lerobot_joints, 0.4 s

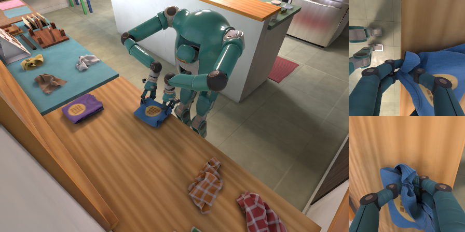R joints 71 40 -82 116 -142 79 96, 436 -56 829, 47 6 -88, -88 0 -47, 7, tips 0 -13 144, 12 11 145, -12 12 146. L joints 86 44 -96 113 -107 64 91, 372 76 817, 7 -6 -100, 100 1 7, 1, tips 0 8 142, 12 -11 145, -12 -10 145. Torso joints 486. Base. Camera 973 759 1761, -46 -48 -74, -72 70 0
{"right_j1.pos": 71.0, "right_j2.pos": 40.3, "right_j3.pos": -81.6, "right_j4.pos": 115.9, "right_j5.pos": -141.6, "right_j6.pos": 79.5, "right_j7.pos": 95.6, "right_grip.pos": 6, "right_thumb_x.pos": 0.0, "right_thumb_y.pos": -13.0, "right_thumb_z.pos": 144.3, "right_index_x.pos": 11.5, "right_index_y.pos": 10.7, "right_index_z.pos": 145.1, "right_middle_x.pos": -11.5, "right_middle_y.pos": 12.1, "right_middle_z.pos": 145.8, "left_j1.pos": 86.1, "left_j2.pos": 44.5, "left_j3.pos": -95.8, "left_j4.pos": 113.4, "left_j5.pos": -107.3, "left_j6.pos": 63.8, "left_j7.pos": 91.5, "left_grip.pos": 1, "left_thumb_x.pos": 0.0, "left_thumb_y.pos": 7.8, "left_thumb_z.pos": 142.3, "left_index_x.pos": 11.5, "left_index_y.pos": -10.7, "left_index_z.pos": 144.5, "left_middle_x.pos": -11.5, "left_middle_y.pos": -9.5, "left_middle_z.pos": 144.7, "t1.pos": 485.7, "forward.pos": 0.0, "left.pos": 0.0, "turn_left.pos": 0.0}

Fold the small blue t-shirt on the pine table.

{"right_j1.pos": 71.8, "right_j2.pos": 40.5, "right_j3.pos": -80.2, "right_j4.pos": 113.7, "right_j5.pos": -136.4, "right_j6.pos": 78.3, "right_j7.pos": 92.7, "right_grip.pos": 24, "right_thumb_x.pos": 0.0, "right_thumb_y.pos": -25.0, "right_thumb_z.pos": 145.6, "right_index_x.pos": 11.5, "right_index_y.pos": 23.8, "right_index_z.pos": 146.4, "right_middle_x.pos": -11.5, "right_middle_y.pos": 24.3, "right_middle_z.pos": 146.9, "left_j1.pos": 86.1, "left_j2.pos": 44.5, "left_j3.pos": -95.8, "left_j4.pos": 113.5, "left_j5.pos": -107.3, "left_j6.pos": 63.8, "left_j7.pos": 91.4, "left_grip.pos": 0, "left_thumb_x.pos": 0.0, "left_thumb_y.pos": -13.4, "left_thumb_z.pos": 129.8, "left_index_x.pos": 11.5, "left_index_y.pos": 7.4, "left_index_z.pos": 136.5, "left_middle_x.pos": -11.5, "left_middle_y.pos": 8.1, "left_middle_z.pos": 135.7, "t1.pos": 485.7, "forward.pos": 0.0, "left.pos": 0.0, "turn_left.pos": 0.0}
